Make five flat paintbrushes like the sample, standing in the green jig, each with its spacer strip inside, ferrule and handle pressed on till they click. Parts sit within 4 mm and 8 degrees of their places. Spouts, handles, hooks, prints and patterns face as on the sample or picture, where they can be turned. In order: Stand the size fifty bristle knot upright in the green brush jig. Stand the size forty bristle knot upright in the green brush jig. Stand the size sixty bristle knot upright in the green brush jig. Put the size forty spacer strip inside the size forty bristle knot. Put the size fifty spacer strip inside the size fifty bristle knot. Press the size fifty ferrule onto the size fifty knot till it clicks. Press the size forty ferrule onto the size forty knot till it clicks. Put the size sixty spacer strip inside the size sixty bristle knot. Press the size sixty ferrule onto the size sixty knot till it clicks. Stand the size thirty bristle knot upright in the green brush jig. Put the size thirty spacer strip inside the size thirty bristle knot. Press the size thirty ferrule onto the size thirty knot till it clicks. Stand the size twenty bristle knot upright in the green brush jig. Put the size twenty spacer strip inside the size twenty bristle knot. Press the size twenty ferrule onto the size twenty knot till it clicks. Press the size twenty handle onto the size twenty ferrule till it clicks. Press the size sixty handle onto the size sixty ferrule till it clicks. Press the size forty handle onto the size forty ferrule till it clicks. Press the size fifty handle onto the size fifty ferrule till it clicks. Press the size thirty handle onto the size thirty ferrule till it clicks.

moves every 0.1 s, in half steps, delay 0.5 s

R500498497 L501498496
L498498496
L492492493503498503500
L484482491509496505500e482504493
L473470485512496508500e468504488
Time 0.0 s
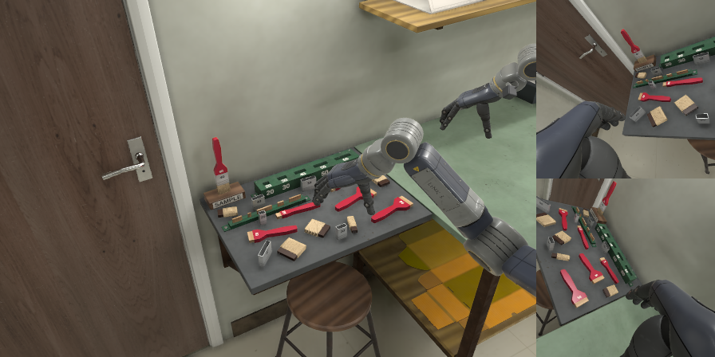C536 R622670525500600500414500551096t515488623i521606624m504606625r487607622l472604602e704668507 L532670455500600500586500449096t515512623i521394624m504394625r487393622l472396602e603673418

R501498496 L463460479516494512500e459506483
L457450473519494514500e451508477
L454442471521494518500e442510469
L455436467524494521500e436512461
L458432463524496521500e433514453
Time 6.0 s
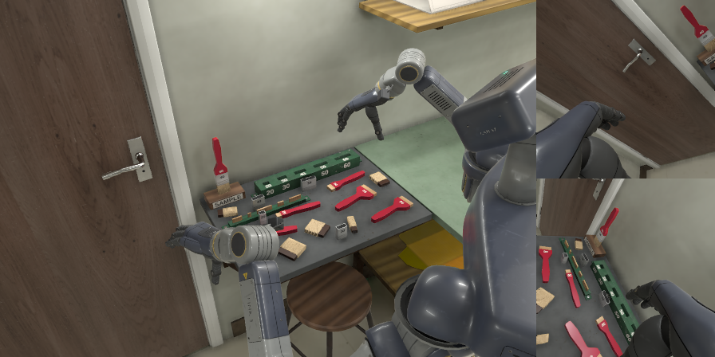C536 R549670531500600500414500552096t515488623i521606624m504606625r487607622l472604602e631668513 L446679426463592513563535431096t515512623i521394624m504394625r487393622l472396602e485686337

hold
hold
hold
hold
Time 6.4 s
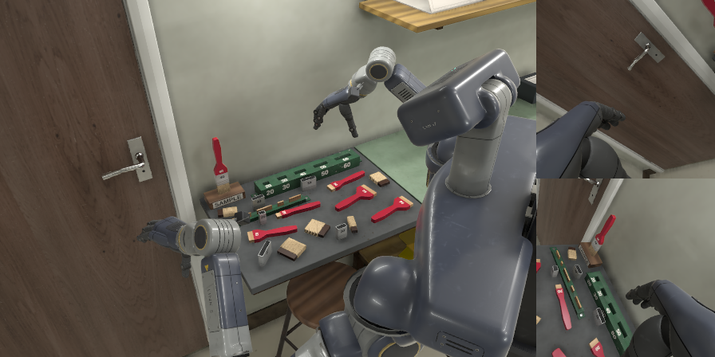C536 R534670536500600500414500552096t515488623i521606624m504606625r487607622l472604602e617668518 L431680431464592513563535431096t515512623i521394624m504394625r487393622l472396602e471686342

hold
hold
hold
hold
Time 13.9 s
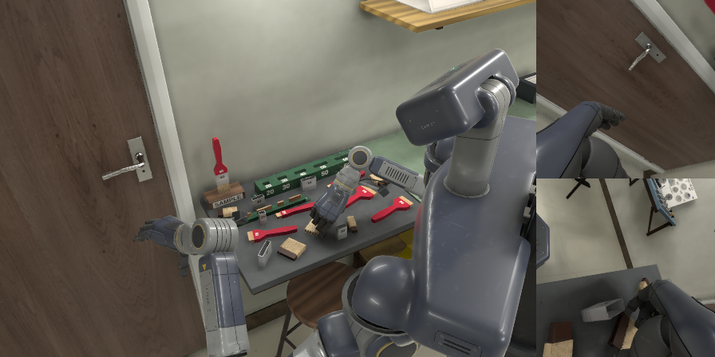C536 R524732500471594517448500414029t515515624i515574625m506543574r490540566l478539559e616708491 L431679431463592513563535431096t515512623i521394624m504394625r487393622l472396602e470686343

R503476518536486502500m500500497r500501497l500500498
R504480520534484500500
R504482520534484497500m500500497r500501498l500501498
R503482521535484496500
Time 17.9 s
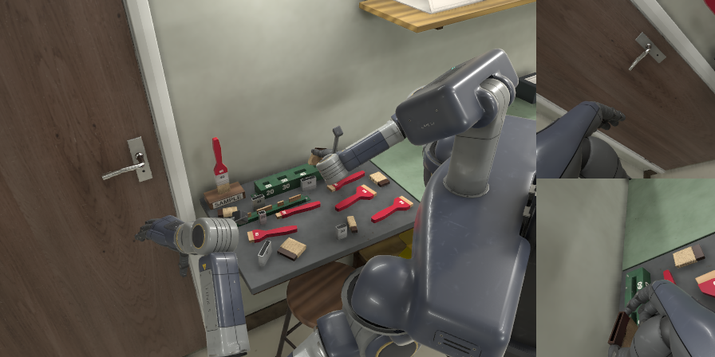C536 R528706562450529581585535540027t515518624i516574626m506545562r490543556l478542551e594650525 L431679432463592513563535431096t515512623i521394624m504394625r487393622l472396602e470686343

R502512504501500493500
R503506500501500498500
hold
R501500498500500500500
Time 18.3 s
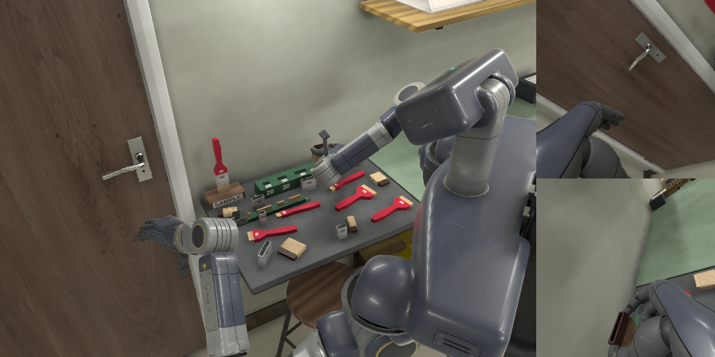C536 R528707569457532584590508543027t515518624i516574626m506545562r490543556l478542551e586649526 L431679432463592513563535431096t515512623i521394624m504394625r487393622l472396602e470686343

hold
hold
R501498498494500498500
R501496498488500495500
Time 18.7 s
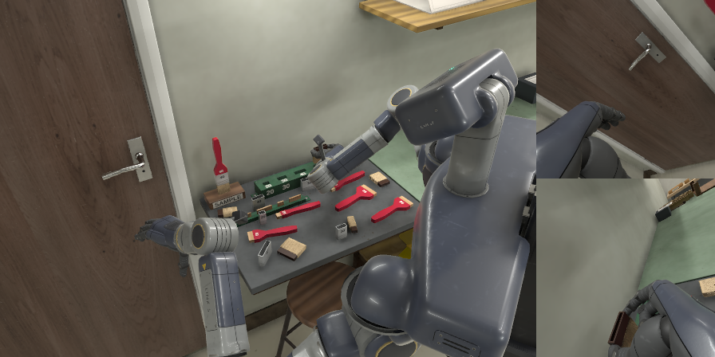C536 R528710571460533585590500543027t515518624i516574626m506545562r490543556l478542551e583650525 L431679432463592513563535431096t515512623i521394624m504394625r487393622l472396602e470686343

R500496500488502495500
R500498500488502495500
R498504499493500496500
R501510498
R501514498
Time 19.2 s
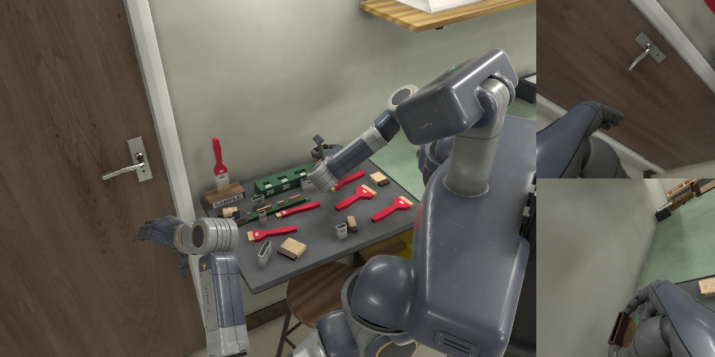C536 R528710571460536584590500543027t515518624i516574626m506545562r490543556l478542551e583650525 L431679432463592513563535431096t515512623i521394624m504394625r487393622l472396602e470686343

R501512498
R501516498
R501522498
R503526497
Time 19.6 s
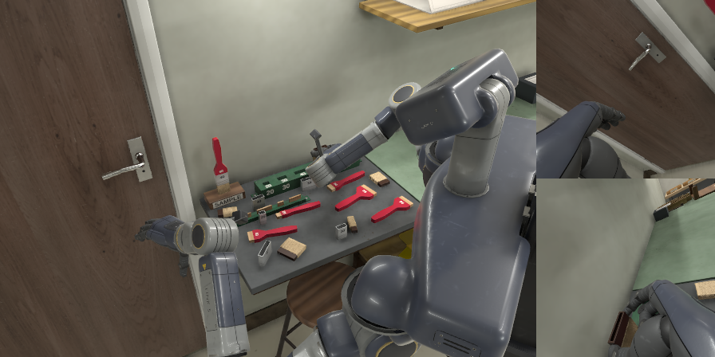C536 R528711571462543582591500542027t515518624i516574626m506545562r490543556l478542551e584648525 L431679431463592513563535431096t515512623i521394624m504394625r487393622l472396602e470686343

R503526497
R501516498
hold
hold
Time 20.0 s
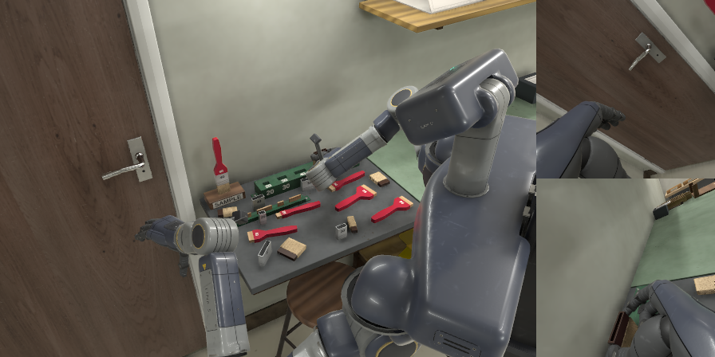C536 R528715571462543582591500542027t515518624i516574626m506545562r490543556l478542551e583651525 L431679432463592513563535431096t515512623i521394624m504394625r487393622l472396602e470686343

R501498498t502517497i501482496
R501496498t501507499i500493499
Rt500499500i500501500
Rt500498500i501502500
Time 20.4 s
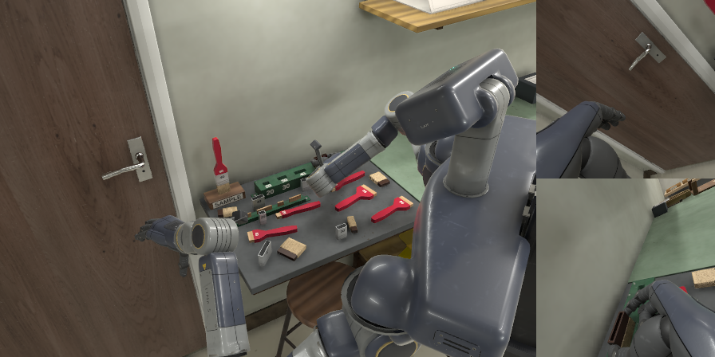C536 R528720571462543582591500542027t515518624i516574626m506545562r490543556l478542551e582655525 L431679432463592513563535431096t515512623i521394624m504394625r487393622l472396602e470686343

Rt500497500i501503500
Rt500496500i500504500
Rt500497500i500503500
R501496498t500497500i500504500m500499505r500500503l501498502
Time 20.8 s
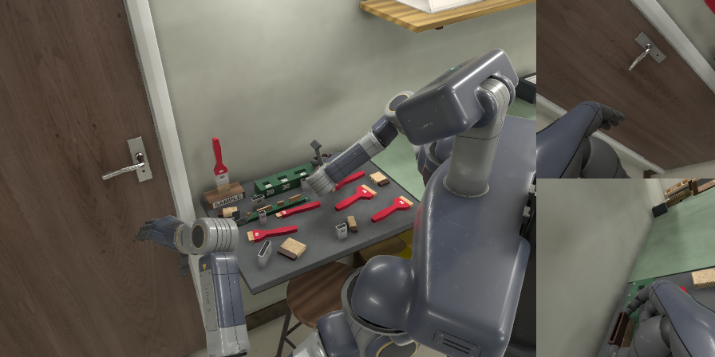C536 R528720571462543582591500542029t516517624i515575626m506545562r490543556l478542551e582654525 L431679432463592513563535431096t515512623i521394624m504394625r487393622l472396602e470686343

R501488498t500496500i500506500m500498507r500499504l500499503
R503478497i499505500m500498507r500498507l501498506
R514468493497500497500m500500506r500499504l500500504
R529460488493500496500t500504500i500496500m500500505r500499506l501499505
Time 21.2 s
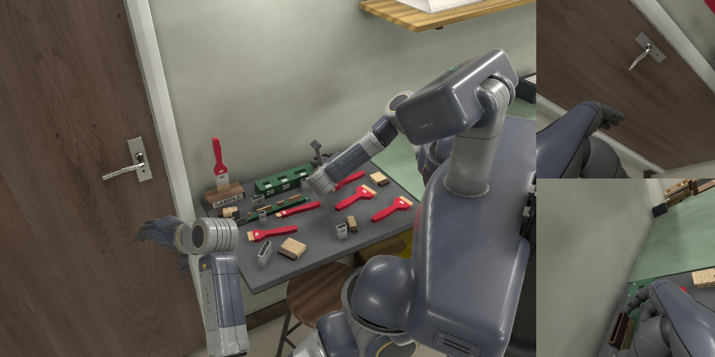C536 R528720571462543582591500542035t515513624i516579626m506545562r490543556l478542551e582654525 L431679431463592513563535431096t515512623i521394624m504394625r487393622l472396602e470686343

R554466480488500495500i500496500
R579478473485500493500i500496500
R591490468482500493500t500506500i500496500r501500500
R595500466479500490500t500501500i500499500r501500500
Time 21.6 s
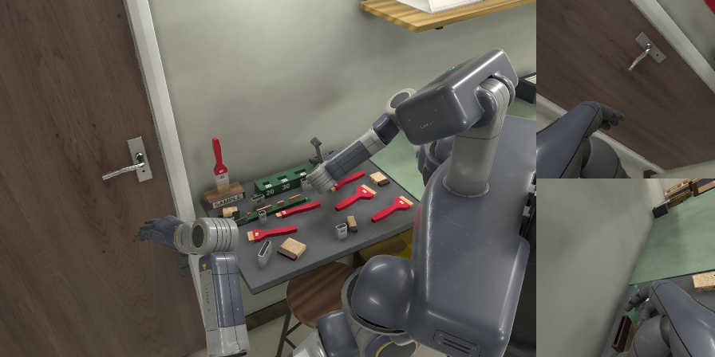C536 R528716571462544582591500542040t515509624i515585626m506543570r490541562l478540556e582653525 L431679432463592513563535431096t515512623i521394624m504394625r487393622l472396602e470686343

R594508465479498490500t500505499i500494499r500500499l500500499
R594514465479498490500t500498500i500501500r499500500l501500500
R591524468479500490500l500500501
R584532470481500492500l500500501
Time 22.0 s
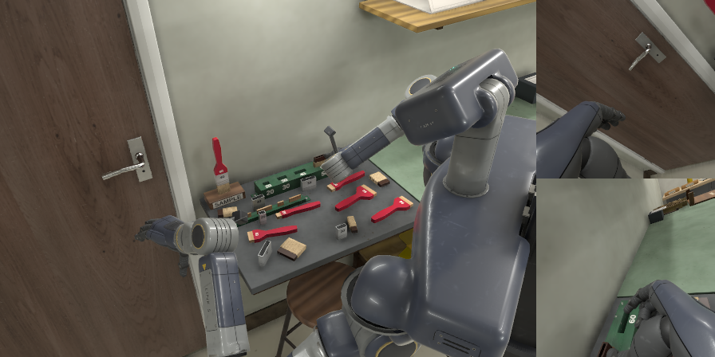C536 R542711566464553577591500543034t515513624i515581626m506543574r490540566l479539560e594644525 L431679431463592513563535431096t515512623i521394624m504394625r487393622l472396602e470686342

R569540475484500491500
R551544481487500494500
R528536489493500496500
R510522495
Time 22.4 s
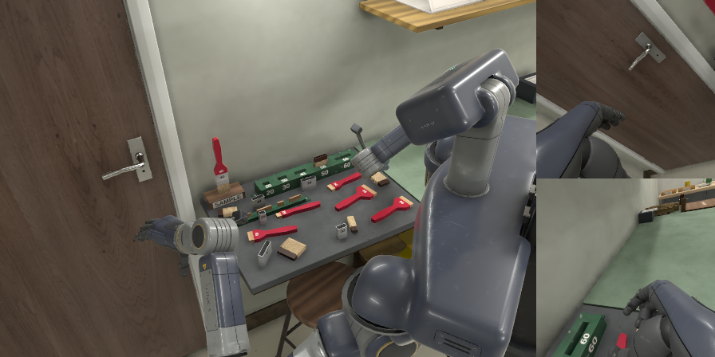C536 R563714558468567567590500544030t515516624i515578625m506543574r490540566l479539559e612635520 L431679432463592513563535431096t515512623i521394624m504394625r487393622l472396602e470686343

R503510497
hold
hold
R501502498
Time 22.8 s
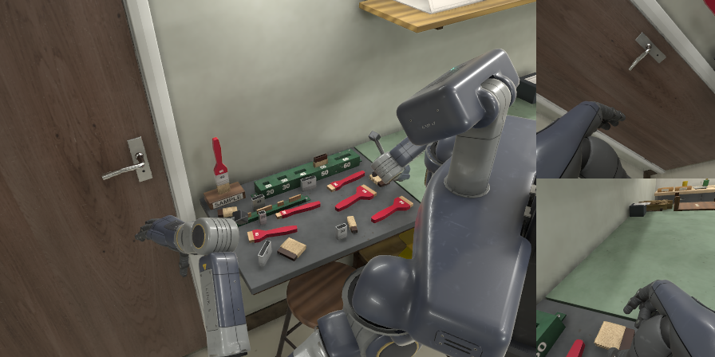C536 R577723553472576558590500544033t515514624i515580626m506543574r490540566l479539560e621634516 L431679432463592513563535431096t515512623i521394624m504394625r487393622l472396602e470686343

R501508498
R498518499
R498522499
R501524498
R503520497t500505500i500496500
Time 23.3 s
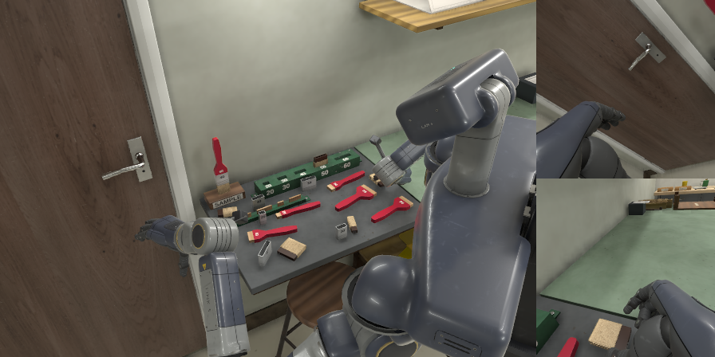C536 R578726552472576558590500544033t515514624i515580626m506543574r490540566l479539560e621636516 L431679432463592513563535431096t515512623i521394624m504394625r487393622l472396602e470686343

R503514497497500500500t500506500i500495500
R501508498i500495500
R500504500500500500500t500504500i500494500
Rt500504500i500494500
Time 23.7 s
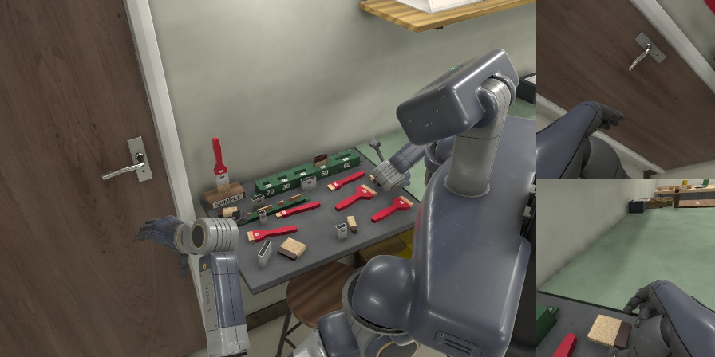C536 R577729553472576558590500544033t515514624i515580626m506543574r490540566l479539560e620639517 L431679432463592513563535431096t515512623i521394624m504394625r487393622l472396602e470686343

Ri499494500
Rt499504500i499494500
Rt499503499i500495499l500500499
Rt500510498i501489497m500500498r500500498l500500498
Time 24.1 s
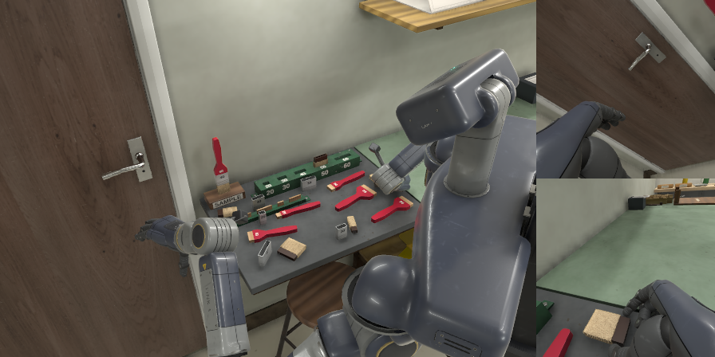C536 R578733553472577557590500544026t515519624i515575626m506543574r490540566l479539560e620642518 L431679432463592513563535431096t515512623i521394624m504394625r487393622l472396602e470686343

R500500497t501516496i502483495m500500497r500500497l501500497
R500492497t501518496i502483495m500500497
R500480497t501516496i502485496m500500497r500500497l501501497
R502466501502502504500t500510498i501491498m500500497r500500497e515482489
R500458506504504511500t500508499i501492499m500500497l500500498
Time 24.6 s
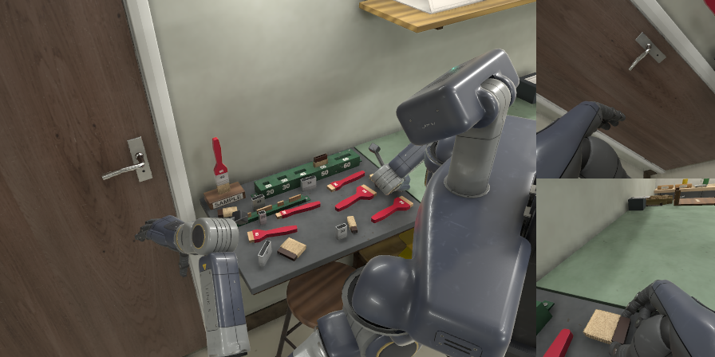C536 R578733553472577558590500544021t515521624i515570626m506543574r490540566l478539560e620642518 L431679431463592513563535431096t515512623i521394624m504394625r487393622l472396602e470686343

R498460511504506520500m500500497r500501497l500500498
R497470516505508528500m500500497l500501498
R494476519507510532500m500500497r500501497l500501498
R493478523505512534500
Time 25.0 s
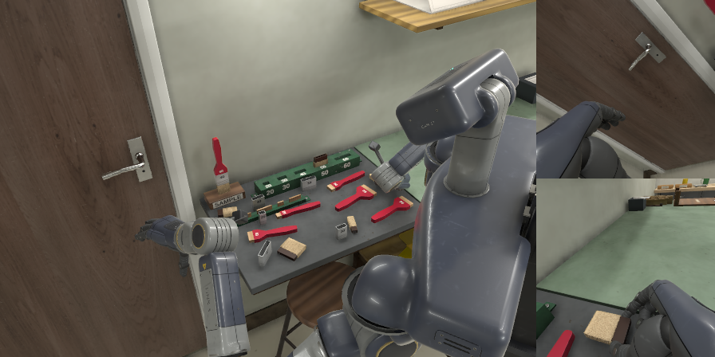C536 R577729553471576558590501543020t516522624i515569625m506543569r490540562l479540556e621639517 L431679432463592513563535431096t515512623i521394624m504394625r487393622l472396602e470686343

R492480522505512534500m500501498r500501498l500501498e524498484
R490480521504512535500e513484488
R490478521503512534500m500501499r500501499e510486488
R487480521501512533500
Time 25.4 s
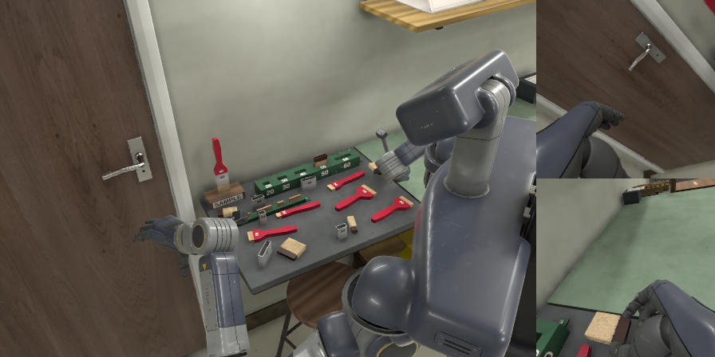C536 R576723556463569562591515539020t515521624i515569626m506543566r490541559l478540553e626636513 L431679432463592513563535431096t515512623i521394624m504394625r487393622l472396602e469686343

R487482521500512534500
R486482519500514534500
R484482518500514534500
R482482518500512534500
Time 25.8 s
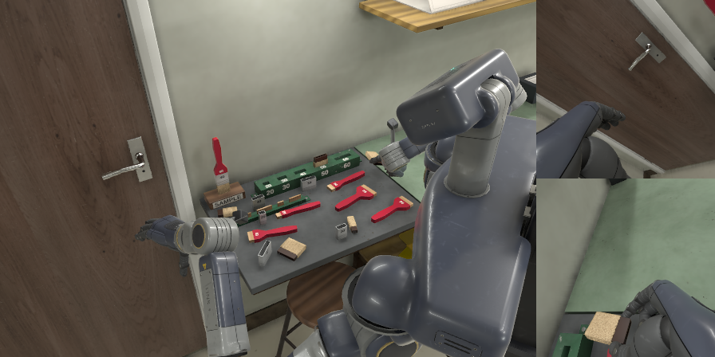C536 R574718562452556568587537531021t515521624i515569626m506544563r490542557l478542551e632634509 L431679432463592513563535431096t515512623i521394624m504394625r487393622l472396602e470686343

R482482518498514533500
R480482517495514533500
R478484516495512533500
R476484516495514533500
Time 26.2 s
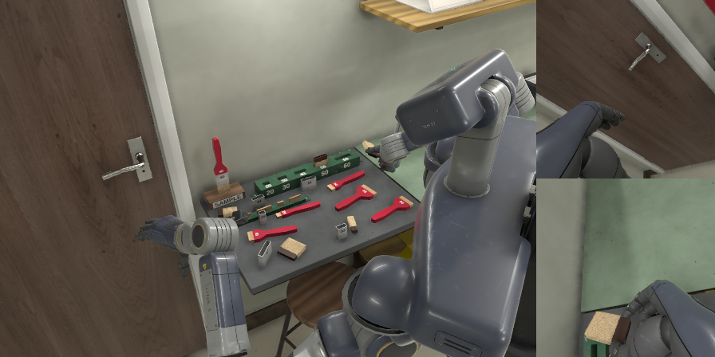C536 R570713567447543573578559522021t515521624i515569626m506545563r490542556l478542551e636636506 L431679432463592513563535431096t515512623i521394624m504394625r487393622l472396602e470686343

R476484516495514533500
R473486513493514533500
R474486512491514532500
R471486509491514532500
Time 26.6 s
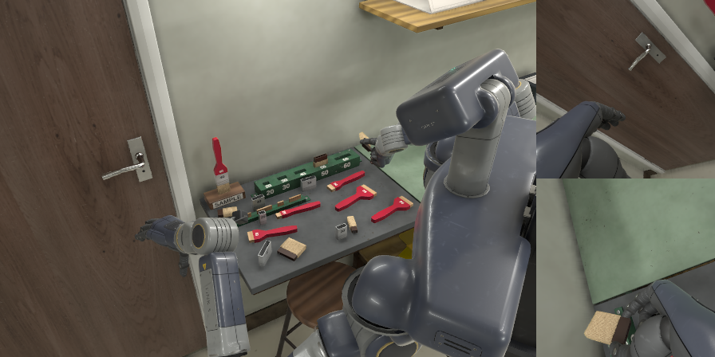C536 R565709572446530578562578513021t515521624i515569626m506545563r490542556l478542551e639640505 L431679432463592513563535431096t515512623i521394624m504394625r487393622l472396602e470686343

R471488509491514532500
R468490509491514532500
R467488508490514531500
R468490507488514532500
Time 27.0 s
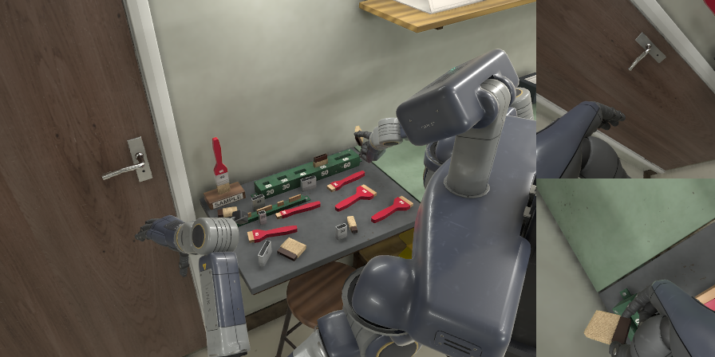C536 R559706576448521583541591502021t515521624i515569626m506545563r490542556l478542551e639645505 L431679432463592513563535431096t515512623i521394624m504394625r487393622l472396602e470686343

R468492504487512531500
R467492501487512531500
R466492500487514531500
R464492498485514529500e481536510
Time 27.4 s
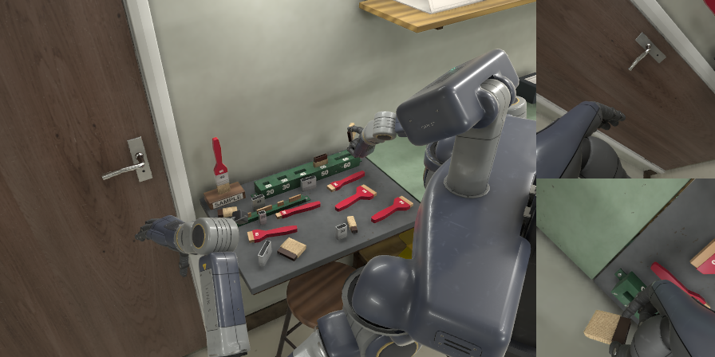C536 R553704578453515587517598492021t515521624i515569626m506545563r490542556l478542551e638651507 L431679432463592513563535431096t515512623i521394624m504394625r487393622l472396602e470686343

R463494497484512528500e481546507
R466496497484512528500
R467498493482514527500
R465496491481514528500
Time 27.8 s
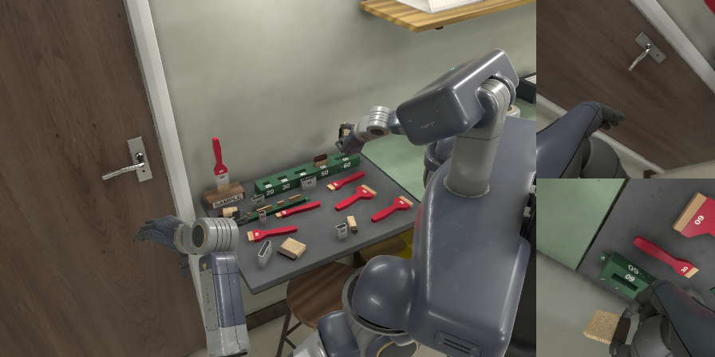C536 R545702580459514590491598481021t515521624i515569626m506545563r490542556l478542551e635657509 L431679432463592513563535431096t515512623i521394624m504394625r487393622l472396602e470686343

R465498491481512528500
R468498488481512528500
R468498485479512527500
R469500487478512526500
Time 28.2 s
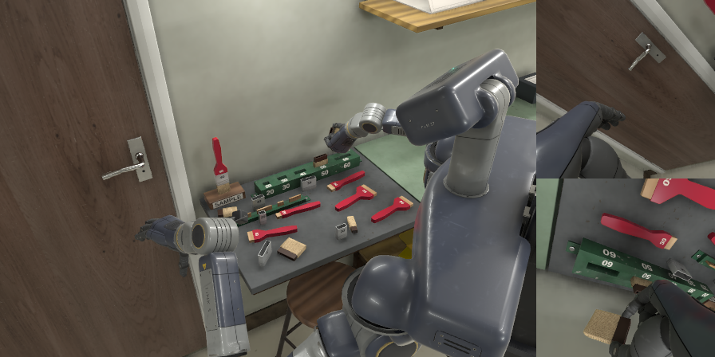C536 R537701580466518592468590471021t515521624i515569626m506545563r490542556l478542551e631666510 L431679432463592513563535431096t515512623i521394624m504394625r487393622l472396602e470686343

R469502484478512526500
R470502482479512524500
R472502481478510523500
R472500481476510524500
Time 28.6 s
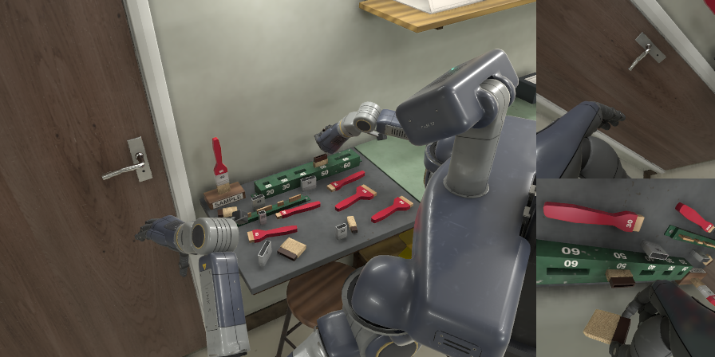C536 R530701578470526592446575462021t515521624i515569626m506545563r490542556l478542551e627672511 L431679432463592513563535431096t515512623i521394624m504394625r487393622l472396602e470686343

R473502479475510526500
R474504478475510523500e487520497
R477504478473510522500e489516498
R478504476473510522500
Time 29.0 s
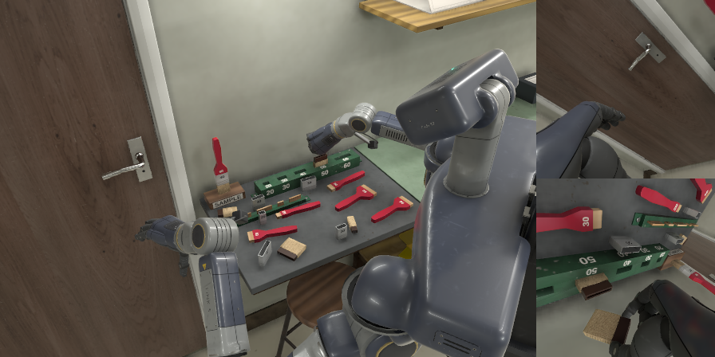C536 R523703575473536589430556456021t515521624i515569626m506545563r490542556l478542551e623677512 L431679432463592513563535431096t515512623i521394624m504394625r487393622l472396602e470686343

R480504475473510522500
R481506473473508522500
R486510477477506517500
R489514482481504513500
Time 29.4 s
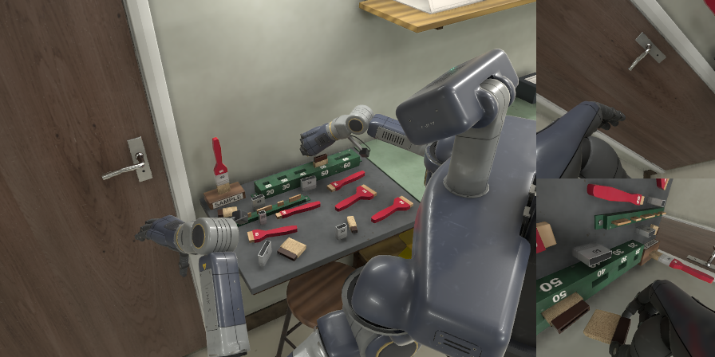C536 R516704570472548583418532453021t515521624i515569626m506545563r490542556l478542551e620682511 L431679432463592513563535431096t515512623i521394624m504394625r487393622l472396602e470686343

R492514488488504508500
R497512495495502503500
R500508497499500502500
hold
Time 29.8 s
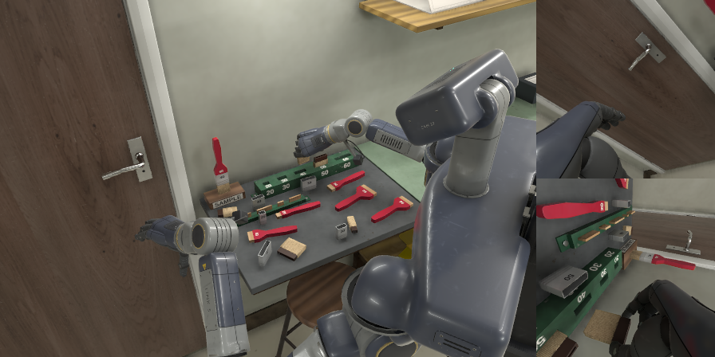C536 R512706565469560574411508455021t515521624i515569626m506545563r490542556l478542551e618688509 L431679432463592513563535431096t515512623i521394624m504394625r487393622l472396602e470686343

hold
hold
R500498497498502499500
R498500499498502496500
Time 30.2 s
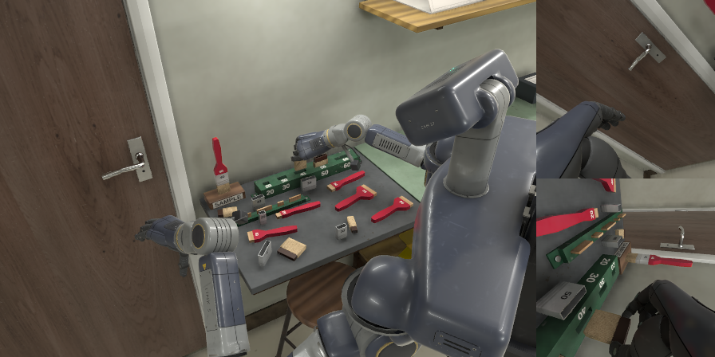C536 R510710563467564569410500457021t515521624i515569626m506545563r490542556l478542551e617692507 L431679432463592513563535431096t515512623i521394624m504394625r487393622l472396602e470686343

R498504499
R501510498
R501510498
R501510498
R503518497t499509499i502491498
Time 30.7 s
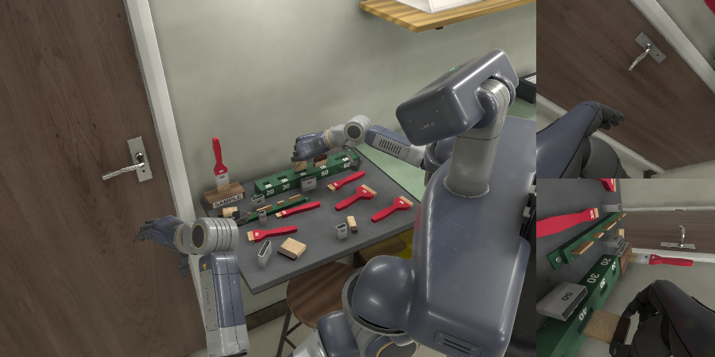C536 R510710563468565569410501457021t515521624i515569626m506545563r490542556l478542551e616692507 L431679432463592513563535431096t515512623i521394624m504394625r487393622l472396602e470686343

R503526497e500506494
R501526498
R501524498
R501516498
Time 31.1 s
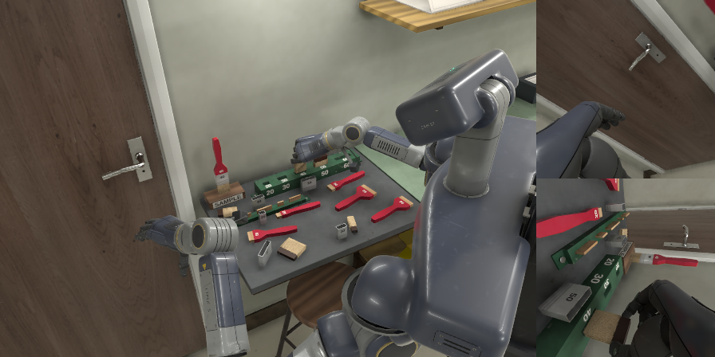C536 R510712563469565569409501458021t515521624i515569626m506545563r490542556l478542551e616692507 L431679432463592513563535431096t515512623i521394624m504394625r487393622l472396602e470686343

hold
hold
R500498497t501507499i501494499
R501496498t500502500i500498500
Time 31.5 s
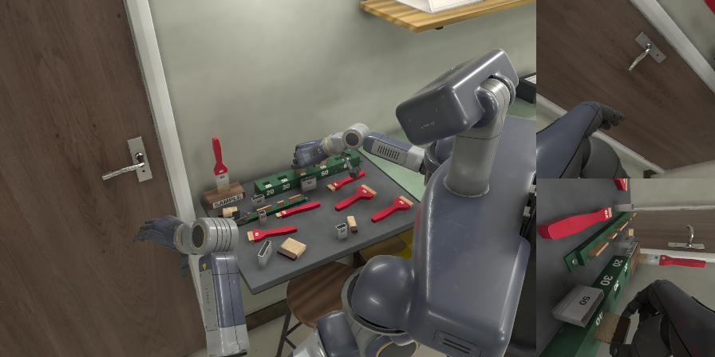C536 R510718563469565569409501458021t515521625i516569626m506545563r490542556l478542551e616694506 L431679432463592513563535431096t515512623i521394624m504394625r487393622l472396602e470686343

R501496498t500499500i500501500
Rt500498500i500502500
Rt500497500i500503500
Rt500496500i500504500
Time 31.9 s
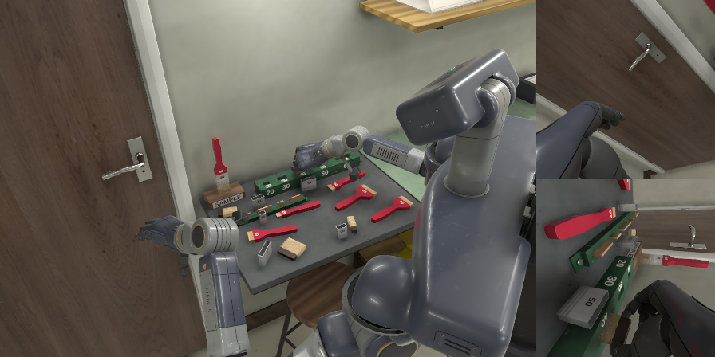C536 R510719563469565569409501458021t514521625i515569626m506545563r490542556l478542551e616695505 L431679431463592513563535431096t515512623i521394624m504394625r487393622l472396602e470686343

Rt500498500i500504500m500499505r500499502l501498502
Rm500500506r500498506l501497503
R501496498t501499499i500502499m500500506r500500505l500498505
R501488498t501496499i500504499m500500506r500500503
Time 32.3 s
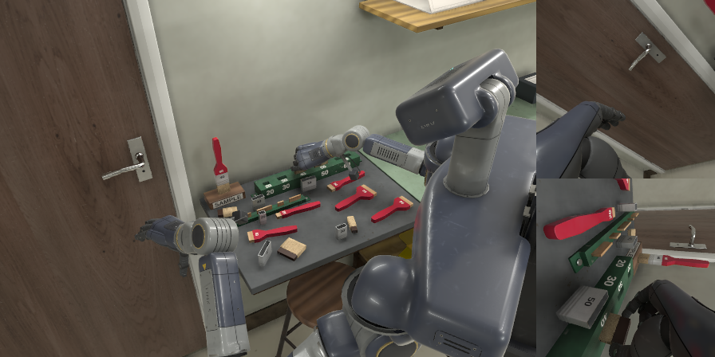C536 R510719563469565569409501458024t514519625i515572626m506545563r490542556l478542551e616695505 L431679432463592513563535431096t515512623i521394624m504394625r487393622l472396602e470686343

R500478497r500500502l501500503
R499468492500496497500t500498500m500500503r500500502l501500502
R500464484498492493500t500497500i500504500r500500502
R499470473498484487500t500492500i500509500r500500502l500500502
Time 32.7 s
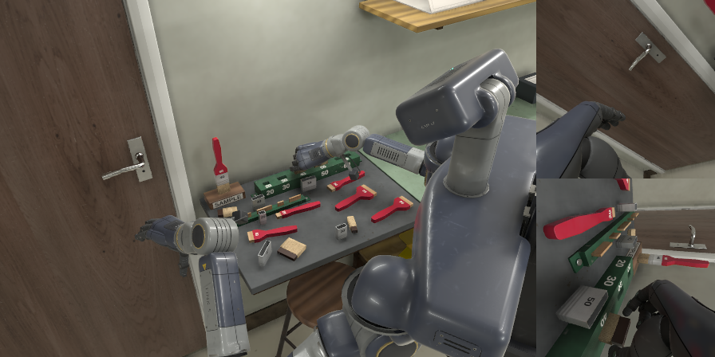C536 R510719563469565569409501458028t514517625i515576626m506544568r490540560l479539554e616695505 L431679432463592513563535431096t515512623i521394624m504394625r487393622l472396602e470686343

R496480462499476483500t500492500
R492488457499474480500r500499502
R492494454498472477500e484458531
R495496454497472476500
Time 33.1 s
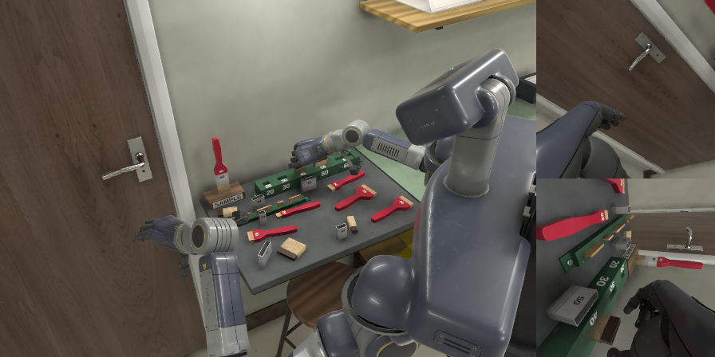C536 R510714562468566568410503456034t515513624i515580625m506544573r490541563l479539558e616693506 L431679432463592513563535431096t515512623i521394624m504394625r487393622l472396602e470686343

R495494454497472476500
R494494455497470479500
R492496454497470479500
R494496452497472476500
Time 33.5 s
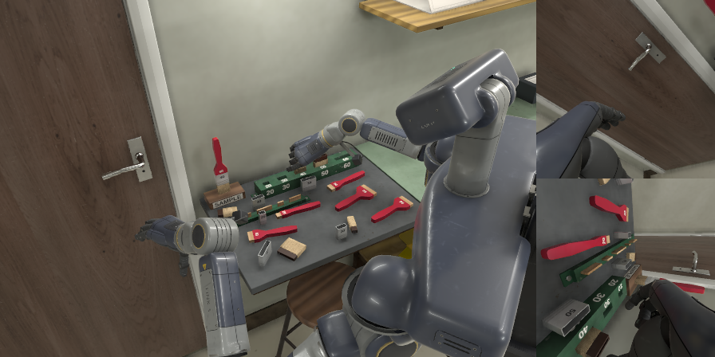C536 R508710553466571561421514440046t515506624i515588625m506544574r490540566l479539559e615686512 L431679432463592513563535431096t515512623i521394624m504394625r487393622l472396602e470686343

R494498452497472476500
R492498454498472477500
R492498454498472477500e454468516
R494500452495472478500e453468515
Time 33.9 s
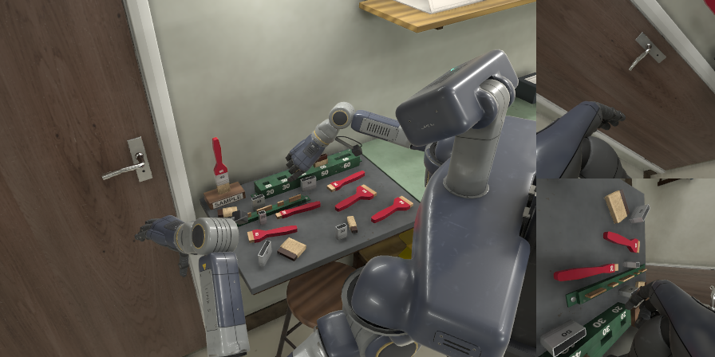C536 R507710543466578552440525424046t515505624i515588625m506544574r490540566l479539559e610678517 L431679432463592513563535431096t515512623i521394624m504394625r487393622l472396602e469686343

R494500452495472478500
R492500454498472477500
R492502454498472477500
R492502454498470477500
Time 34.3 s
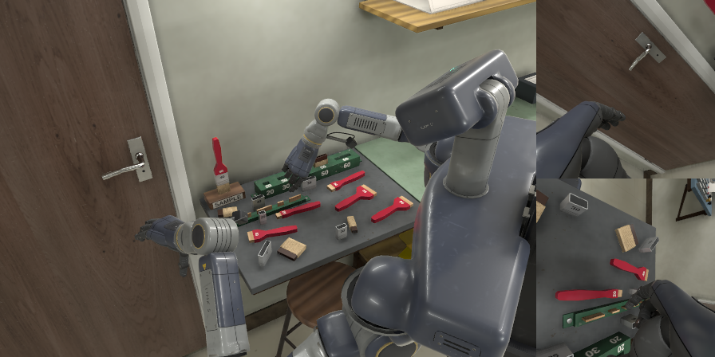C536 R505710532471585544463533413046t515505624i515588625m506544574r490540566l479539559e602671522 L431679432463592513563535431096t515512623i521394624m504394625r487393622l472396602e469686343

R492502454498470477500
R494504452495472478500
R492504454497472479500e436486492
R492506454498472477500e435482489
